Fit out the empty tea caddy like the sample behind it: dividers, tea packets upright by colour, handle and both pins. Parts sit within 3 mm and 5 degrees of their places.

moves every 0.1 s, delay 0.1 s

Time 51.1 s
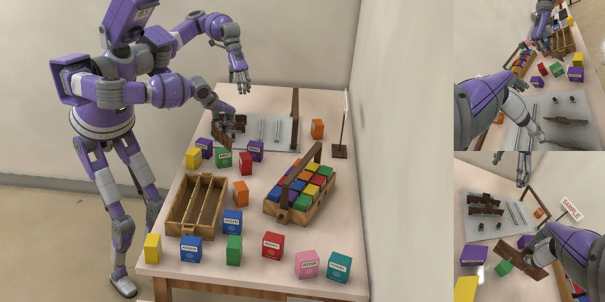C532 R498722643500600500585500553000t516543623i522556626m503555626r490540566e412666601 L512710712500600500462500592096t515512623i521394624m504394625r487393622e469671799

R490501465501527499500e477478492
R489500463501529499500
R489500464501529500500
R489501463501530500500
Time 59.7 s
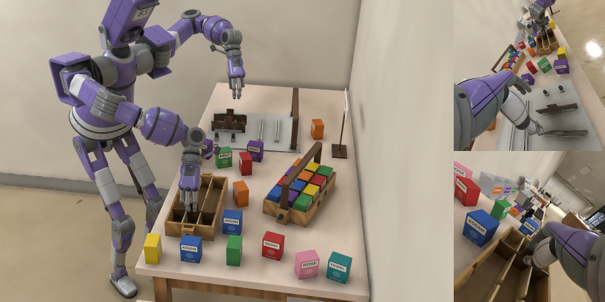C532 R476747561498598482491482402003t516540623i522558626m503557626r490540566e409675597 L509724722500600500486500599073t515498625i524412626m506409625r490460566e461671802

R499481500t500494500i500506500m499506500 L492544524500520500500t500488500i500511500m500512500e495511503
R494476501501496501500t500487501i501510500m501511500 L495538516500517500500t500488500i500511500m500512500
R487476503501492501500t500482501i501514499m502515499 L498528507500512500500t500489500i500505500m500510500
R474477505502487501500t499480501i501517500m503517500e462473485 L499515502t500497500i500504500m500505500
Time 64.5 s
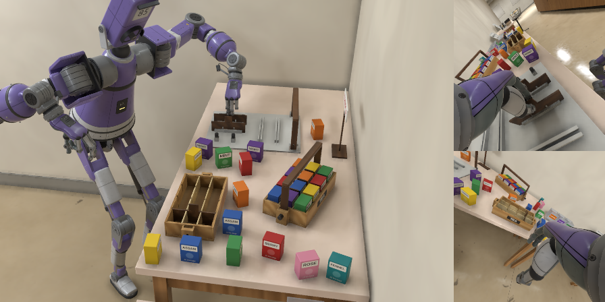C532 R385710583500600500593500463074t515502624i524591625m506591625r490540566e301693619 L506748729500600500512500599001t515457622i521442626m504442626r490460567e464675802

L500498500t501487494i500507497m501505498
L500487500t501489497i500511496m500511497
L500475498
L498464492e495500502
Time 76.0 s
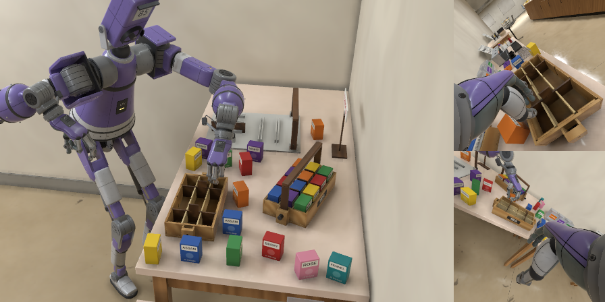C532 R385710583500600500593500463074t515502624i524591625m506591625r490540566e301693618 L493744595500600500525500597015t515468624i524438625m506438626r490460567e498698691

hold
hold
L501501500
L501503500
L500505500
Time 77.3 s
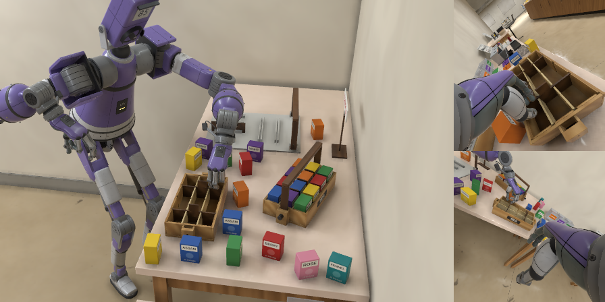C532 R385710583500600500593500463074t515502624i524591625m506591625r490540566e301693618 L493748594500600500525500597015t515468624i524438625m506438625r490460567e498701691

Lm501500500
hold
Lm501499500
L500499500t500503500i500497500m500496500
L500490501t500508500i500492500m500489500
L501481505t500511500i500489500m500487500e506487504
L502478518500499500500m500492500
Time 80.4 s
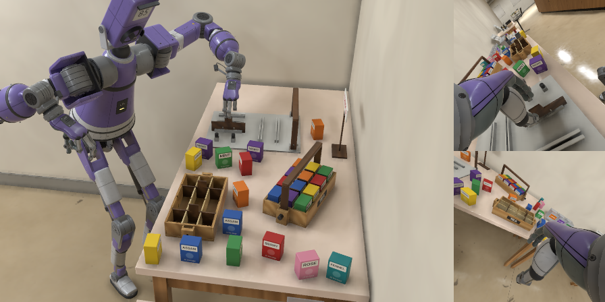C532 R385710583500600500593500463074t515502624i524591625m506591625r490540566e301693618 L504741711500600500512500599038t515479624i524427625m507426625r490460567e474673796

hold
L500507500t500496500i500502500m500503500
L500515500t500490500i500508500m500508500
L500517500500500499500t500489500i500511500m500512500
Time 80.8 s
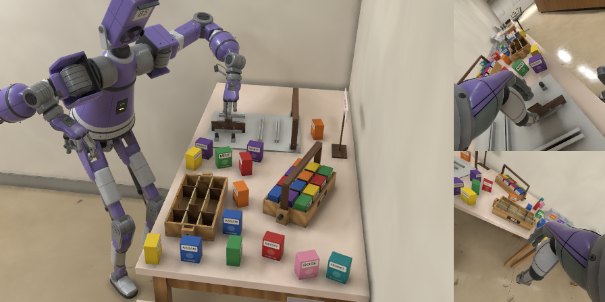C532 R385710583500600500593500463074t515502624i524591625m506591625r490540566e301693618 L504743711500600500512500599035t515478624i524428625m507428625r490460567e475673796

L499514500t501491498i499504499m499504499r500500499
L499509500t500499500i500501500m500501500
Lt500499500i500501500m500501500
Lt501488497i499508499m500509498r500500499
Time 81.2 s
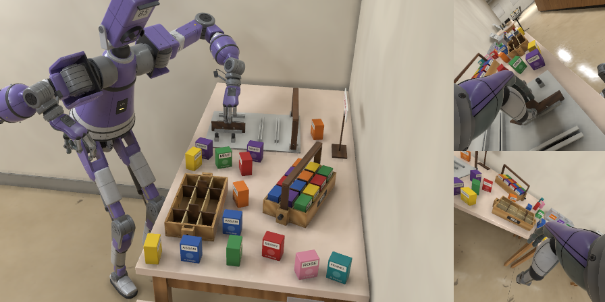C532 R385710583500600500593500463074t515502624i524591625m506591625r490540566e301693618 L504748711500600500512500599019t515469624i524434625m506435625r490460566e476674795

Lt500500501i500501500m500502500r500500501
L500500500t500498500i500501500m500501500
Lt501489496i499506498m500505498r500500498
Lt499493500i498507500m498507501r500500497
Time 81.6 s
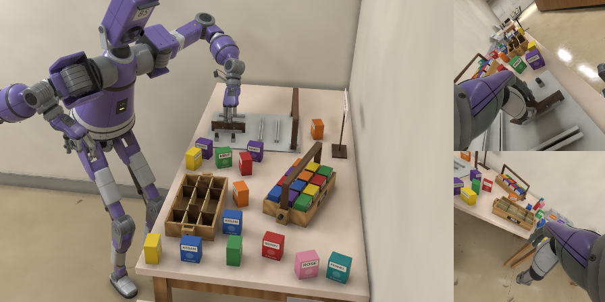C532 R385710583500600500593500463074t515502624i524591625m506591625r490540566e301693618 L504748711500600500512500599009t515463623i523439625m506440624r490460566e476674795

Lt499493500i498507500r500500497
Lt499497501i498507499m498506500
Lt500494500i498507499m498507500
Lt501490498i498507499m499508499
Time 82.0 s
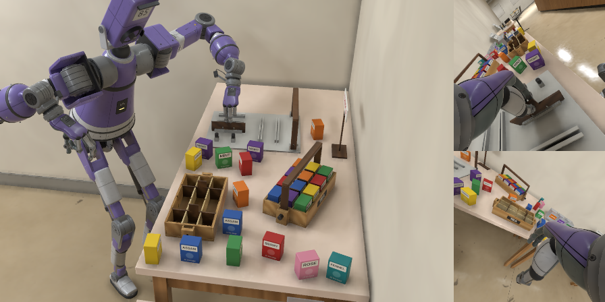C532 R385710583500600500593500463074t515502624i524591625m506591625r490540566e301693618 L504748711500600500512500599000t514461625i521445625m504445626r490460563e476674795

Lt502487496i499507499m499507498
Lt502483493i500510497m501506496
Lt502484493i501511495m502503497
hold
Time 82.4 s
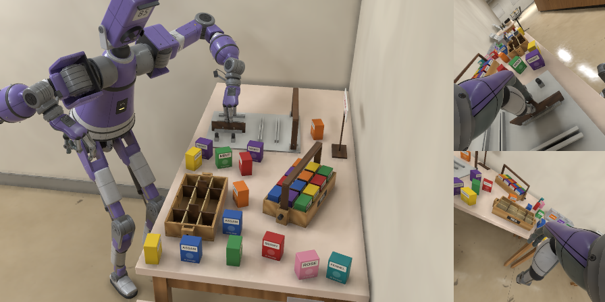C532 R385710583500600500593500463074t515502624i524591625m506591625r490540566e301693618 L504748711500600500512500599000t514460625i520446626m502446627r490460563e476674795

hold
Lt500493497i499501498m501500498
Lt501490496i497502498
Lt501487494m500500497
L500498500t502485493i498508497m500503498
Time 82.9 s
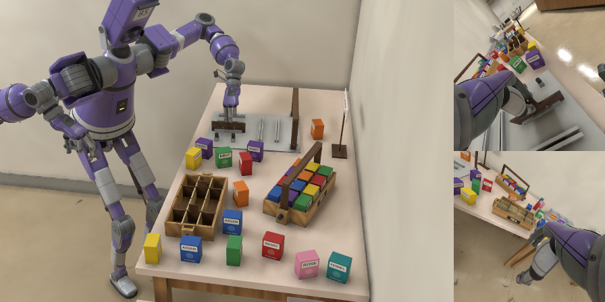C532 R385710583500600500593500463074t515502624i524591625m506591625r490540566e301693618 L504748711500600500512500599000t515460624i521445625m505444625r490460563e476674795

L500488499t503484493i500512496m499505498
L499476495t503484494i501511497m499508499
L496470484
L494470471
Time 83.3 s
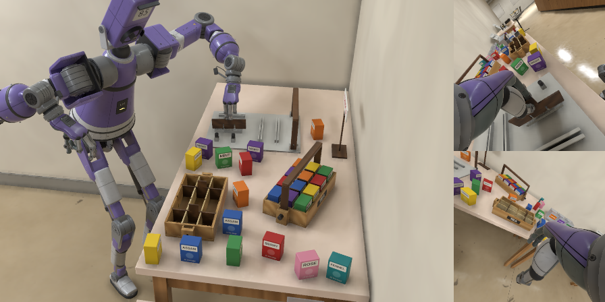C532 R385710583500600500593500463074t515502624i524591625m506591625r490540566e301693618 L504743710501600500512500599000t515458623i520444625m503444625r490460563e475673795

L492474459
L490479451499500499500
L489484448
L489487448
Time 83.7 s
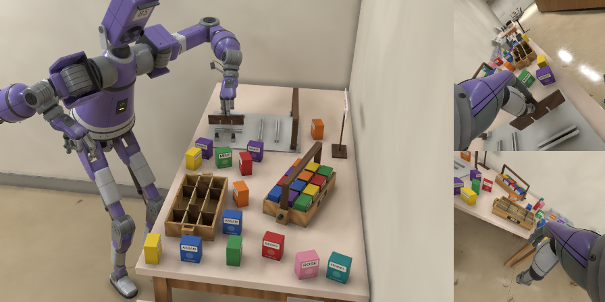C532 R385710583500600500593500463074t515502624i524591625m506591625r490540566e301693618 L501731694501600500512500599000t515458623i521444626m502445626r490460563e485677788

L489490447500499499500
L490492447e533517449
L489493446
L489493447499499499500
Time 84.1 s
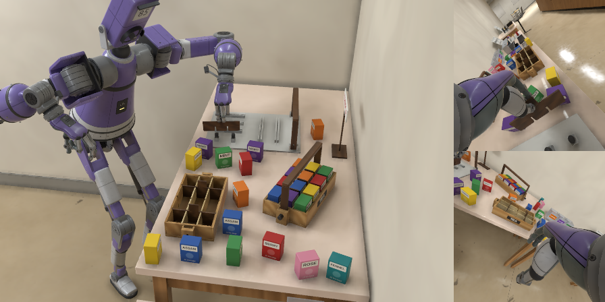C532 R385710583500600500593500463074t515502624i524591625m506591625r490540566e301693618 L496727671502600500511499599000t516458623i521444626m502445626r490460563e501686768

L488495446
L489495446
L489496447499500499500
L488496446e504501443
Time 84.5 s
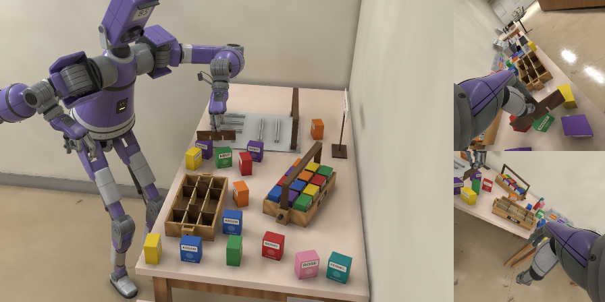C532 R385710583500600500593500463074t515502624i524591625m506591625r490540566e301693619 L491724645503600500510500599000t516458623i521444626m502445626r490460563e510692737

L488497447e500498445
L489498446499499499500
L489499446
L489500446
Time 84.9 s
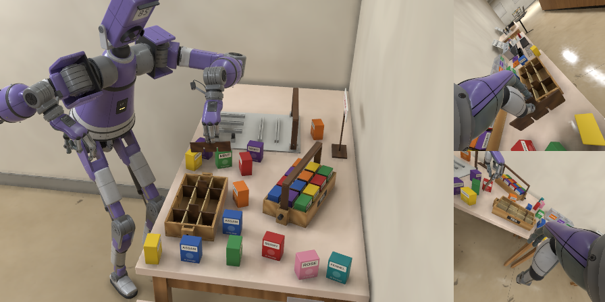C532 R385710583500600500593500463074t515502624i524591625m506591625r490540566e301693618 L487723625503600500509500600000t516458623i521444626m502445626r490460563e509691718

L490501447499500499500
L490502446499500498500
L489504446
L489507447499499499500e473495455
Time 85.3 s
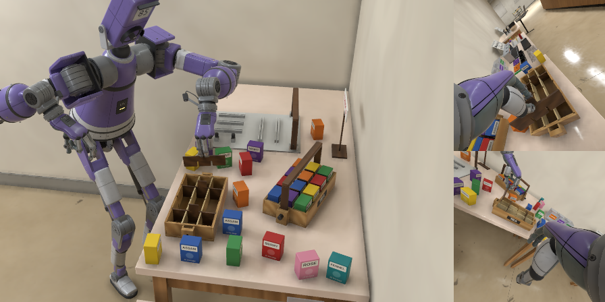C532 R385710583500600500593500463074t515502624i524591625m506591625r490540566e301693618 L482723601505600500509500600000t516458623i521444626m502445626r490460563e502691696

L491511452
L493515458
L496520473
L499520488498500499500
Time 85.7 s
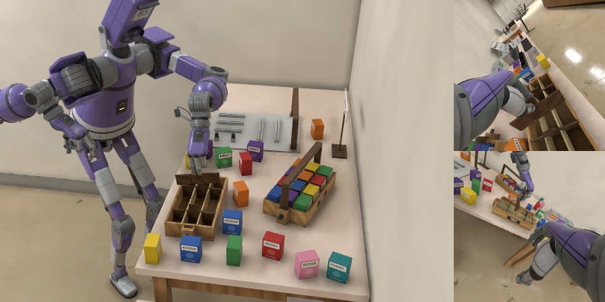C532 R385710583500600500593500463074t515502624i524591625m506591625r490540566e301693618 L478728580505600500508499600000t516458623i521444626m502445626r490460563e489690677

L502514496
hold
hold
hold
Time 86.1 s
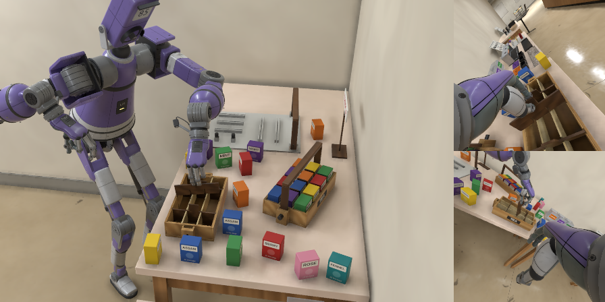C532 R385710583500600500593500463074t515502624i524591625m506591625r490540566e301693618 L477733577506600499508501600000t516458623i521444626m502445626r490460563e487692675

L500491501
L500484501
L500487500498503500500
L500496501495506500500
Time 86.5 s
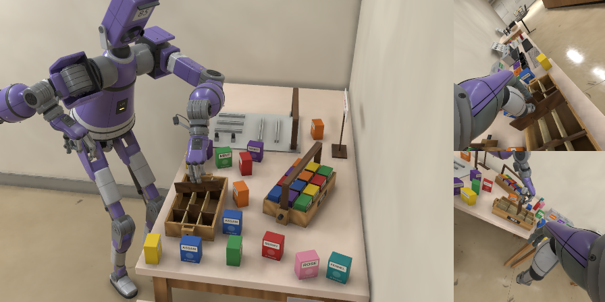C532 R385710583500600500593500463074t515502624i524591625m506591625r490540566e301693618 L477730577506600498508501600000t516458623i521444626m502445626r490460563e487691675

L501503502492509501500
L502507502490511501500
L502510501492509501500
L500510501496505500500
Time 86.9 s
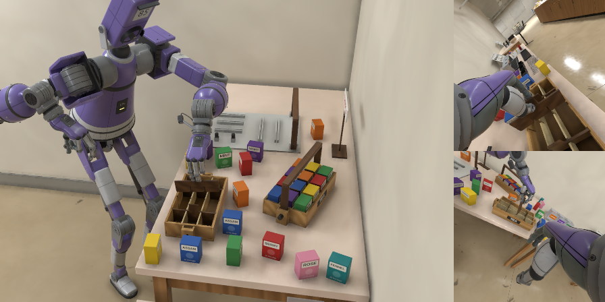C532 R385710583500600500593500463074t515502624i524591625m506591625r490540566e301693618 L478730577505599487521512597000t516458623i521444626m502445626r490460563e491695679

L499506500499502500500
hold
L500500500
hold
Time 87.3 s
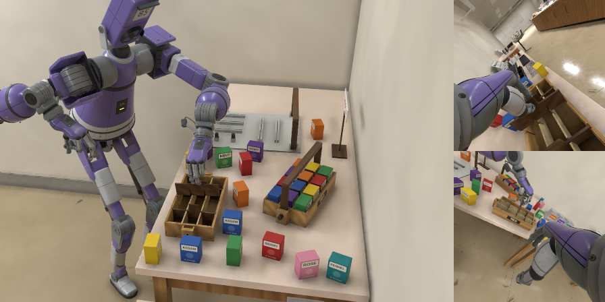C532 R385710583500600500593500463074t515502624i524591625m506591625r490540566e301693618 L478733577504599483525515596000t516458623i521444626m502445626r490460563e491698681

L501501500
L501502499500500501500
L501504499500499502500
L501505499
L500506500500500501500
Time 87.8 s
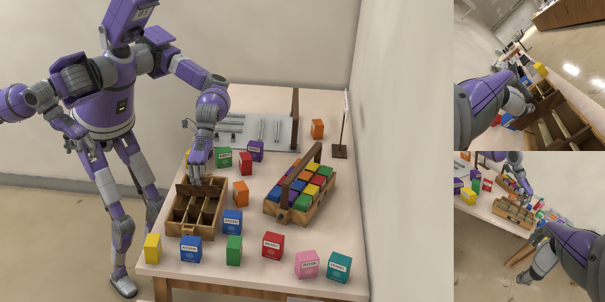C532 R385710583500600500593500463074t515502624i524591625m506591625r490540566e301693618 L478734577502599483524516596000t516458623i521444626m502445626r490460563e491698681

L499505500
L499505500
hold
L500502500500500501500
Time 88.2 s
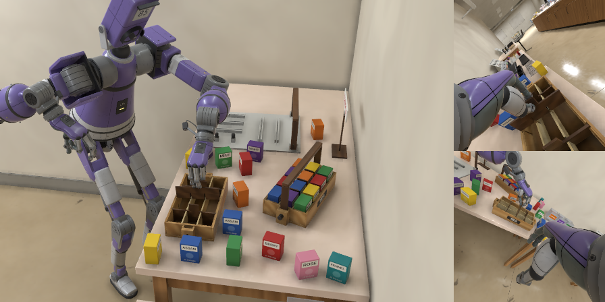C532 R385710583500600500593500463074t515502624i524591625m506591625r490540566e301693618 L478736577501599483524516596000t516458623i521444626m502445626r490460563e491700681

L501502500501500502500
L502503500501500503500
L503503499500500504500
L503503499500500503500
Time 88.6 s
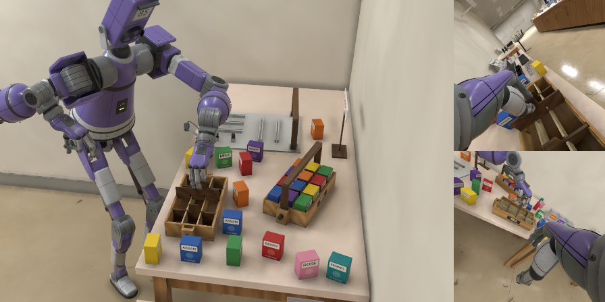C532 R385710583500600500593500463074t515502624i524591625m506591625r490540566e301693618 L478737577498599484524516596000t516458623i521444626m502445626r490460563e490700681

L502504500
L500504500
L500505500
L500505500e500499500
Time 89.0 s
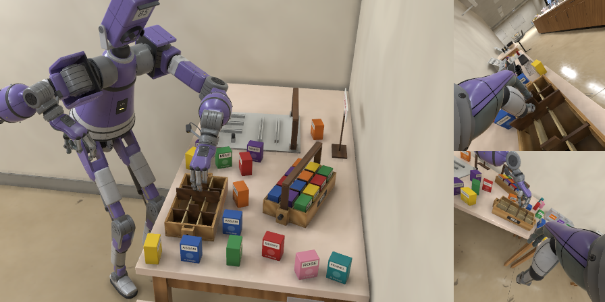C532 R385710583500600500593500463074t515502624i524591625m506591625r490540566e301693618 L479739577496599484523516596000t516458623i521444626m502445626r490460563e490701681

L500506501e501499500
L501505500
L500506500500500501500
L500505500
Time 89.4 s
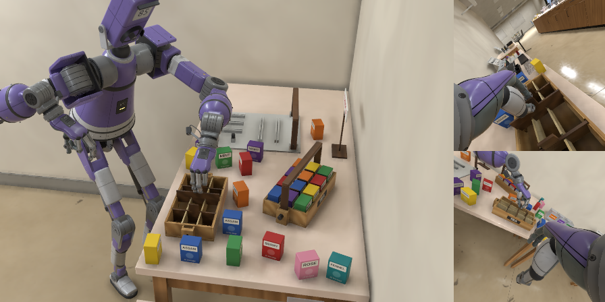C532 R385710583500600500593500463074t515502624i524591625m506591625r490540566e301693619 L479741577496599484523516596000t516458623i521444626m502445626r490460563e490702681

L500505500
L500504500
L500505500
L500506500
